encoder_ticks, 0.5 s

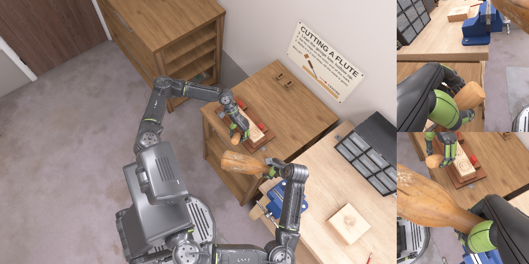R joints 83 26 -68 85 95 -89 15, 467 -43 1073, -46 -8 -89, 56 75 -36, 0, tips 14 45 120, 21 49 124, 4 44 121, -12 46 118, -27 55 108. L joints 67 62 -72 99 112 -56 -15, 454 198 977, -29 -29 -91, -67 74 -2, 32, tips 14 -22 124, 21 -70 125, 4 -68 125, -12 -64 122, -27 -66 109. Torso joints 464. Base. Camera 95 -264 2278, 14 39 -91, 93 -38 -2
2993,2340,1272,3013,3131,1030,2214,0,14,45,120,21,49,124,4,44,121,-12,46,118,-27,55,108,2805,2755,1224,3170,3319,1408,1872,32,14,-22,124,21,-70,125,4,-68,125,-12,-64,122,-27,-66,109,464,0,0,2048

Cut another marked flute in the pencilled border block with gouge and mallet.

2990,2346,1277,3015,3141,1028,2213,0,21,77,102,18,16,101,5,39,117,-12,46,118,-27,55,108,2806,2758,1224,3179,3316,1410,1878,17,19,-60,110,20,-50,119,4,-59,121,-12,-60,120,-27,-66,109,464,0,0,2048
